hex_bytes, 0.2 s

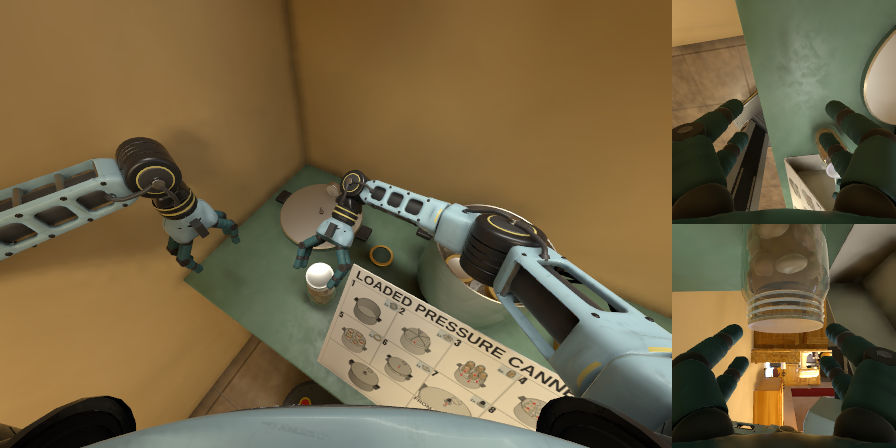R -43 531 255, -44 57 -70, 85 0 -53, 77, tips 18 -46 131, 19 47 131, -19 46 131, -19 -46 131. L -267 454 276, 0 100 0, 65 0 76, 76, tips 18 47 131, 19 -46 131, -19 -46 131, -19 46 131. Base. Head 0 53. Camera 683, 0 80 60, 100 0 0

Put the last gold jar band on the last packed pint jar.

7818087DA7F7B3180E50B800800800800800800800800800800800800800800800800800800505800800800800800800800800800800800800800800800800800
